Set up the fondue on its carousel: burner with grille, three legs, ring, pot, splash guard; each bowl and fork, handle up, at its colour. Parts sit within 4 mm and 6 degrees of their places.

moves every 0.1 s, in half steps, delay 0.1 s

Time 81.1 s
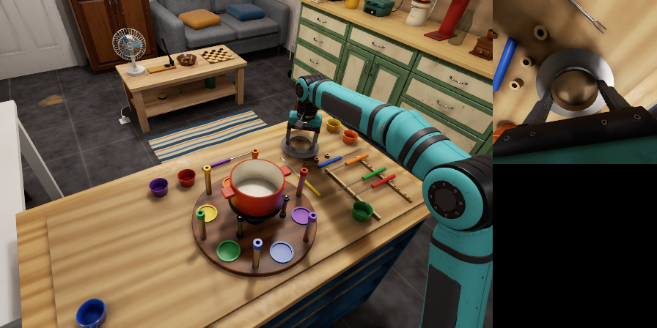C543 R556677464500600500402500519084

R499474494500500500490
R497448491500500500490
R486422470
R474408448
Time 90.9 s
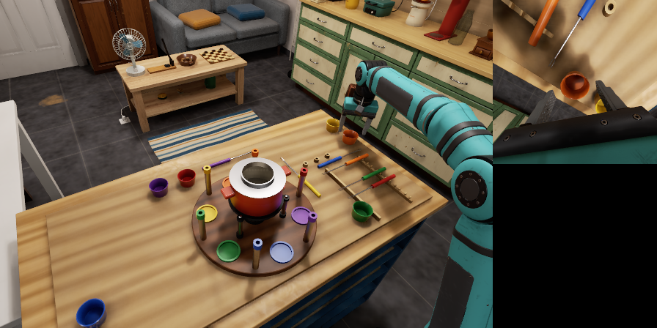C543 R606671475500600500402500519077

R499526497
hold
hold
hold
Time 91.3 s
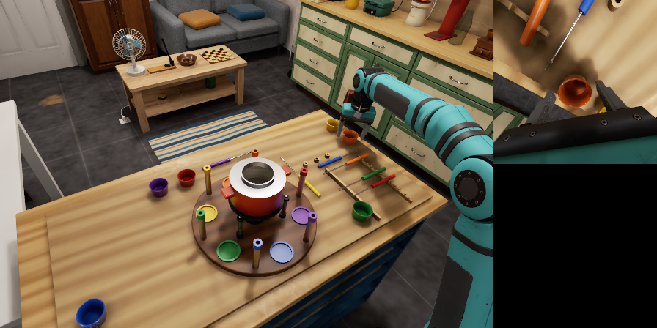C543 R606675475500600500402500519077

R499496497500500500460
R499496497500500500460
R499498497500500500460
R501498498501500498460
R499494497501500498490
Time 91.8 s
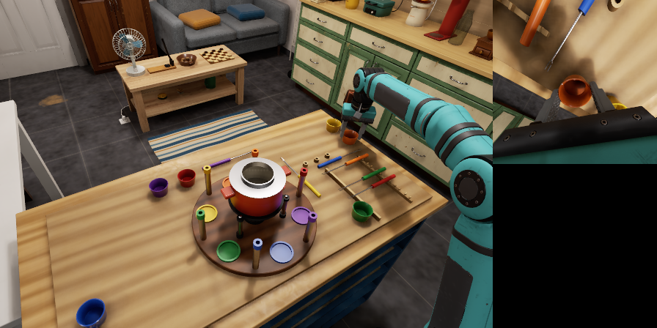C543 R606675475500600500402500519055

R498474496500500500490
R491452492500500500490
R465434477
R435434460
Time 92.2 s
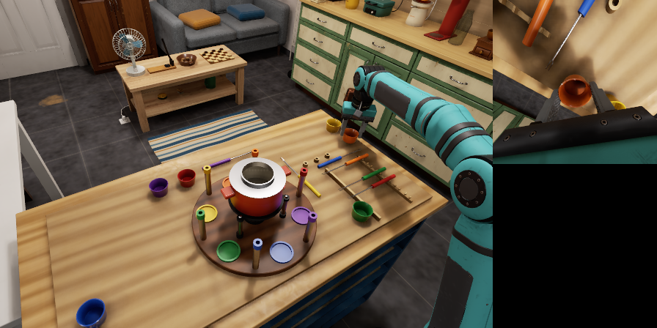C543 R605670475500600500402500519055

R409440445
R397446438
R392450435
R391452433
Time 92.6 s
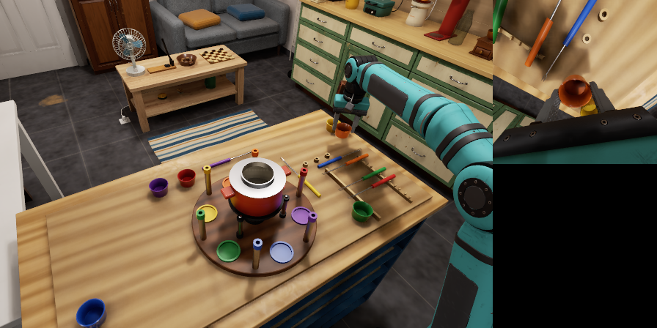C543 R589660466501600500402500518055

R391454433499500502500
R391454433
R391456433
R389454432
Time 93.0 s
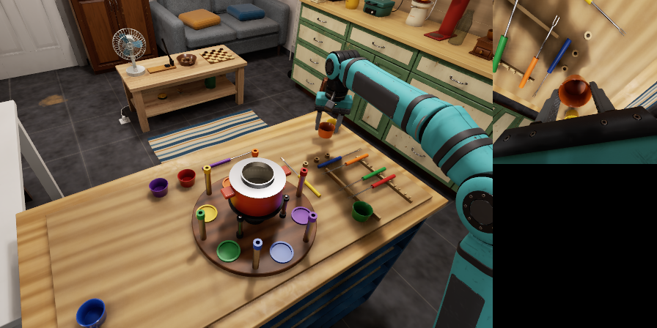C543 R570653455500600500402500519055

R389456432
R389456432
R391458433
R391458433
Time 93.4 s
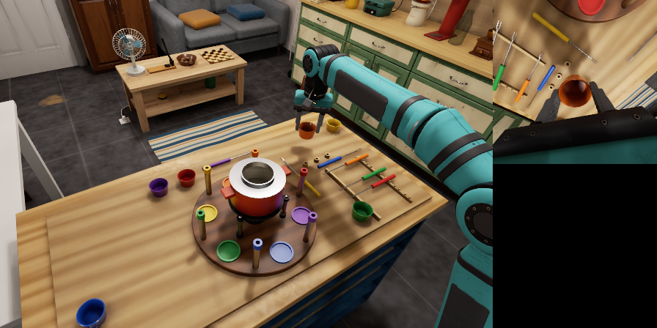C543 R550645444500600500402500519055

R389460432
R389460432
R389462432
R389464432
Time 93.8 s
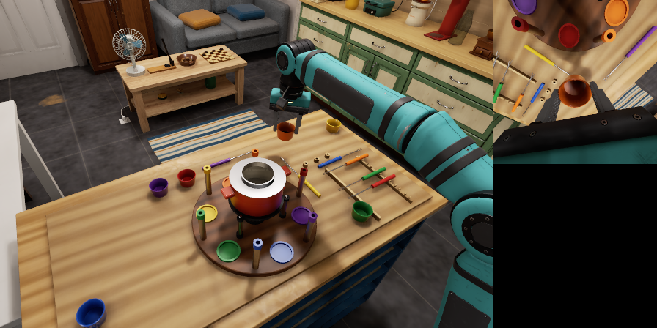C543 R530639433500600500402500519055

R389466432
R391474433
R399508439
R412546445
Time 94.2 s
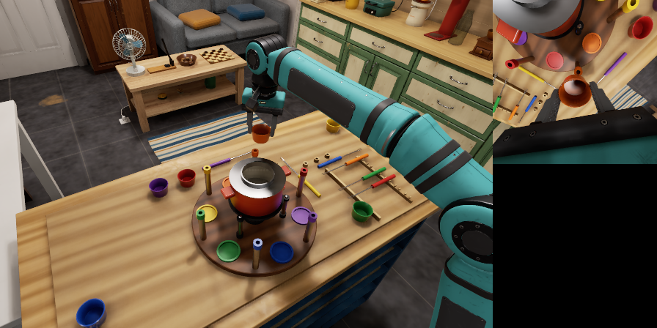C543 R511634421500600500402500519055

R430586454
R447606461
R460616469
R469616475
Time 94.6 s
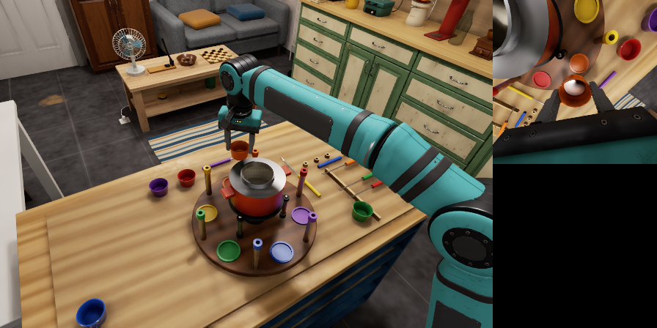C543 R498649414500600500402500519055

R480598482
R490574489
R499540494
R501516498
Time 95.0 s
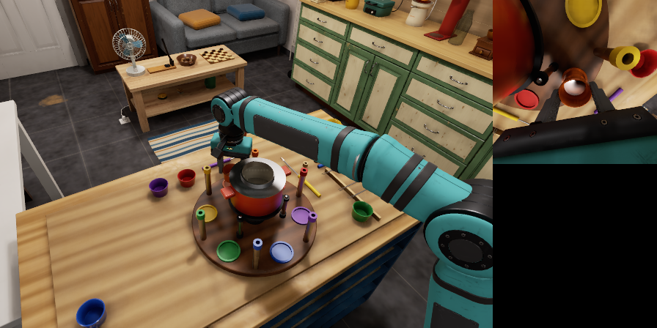C543 R494666411500600500402500519055

hold
R503498499
hold
hold
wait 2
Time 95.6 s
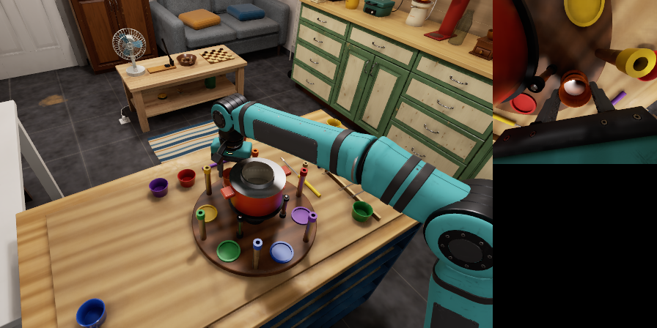C543 R494667411500600500402500519055

hold
R503496499
R504496501
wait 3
R503498499
R503502499
R503506499
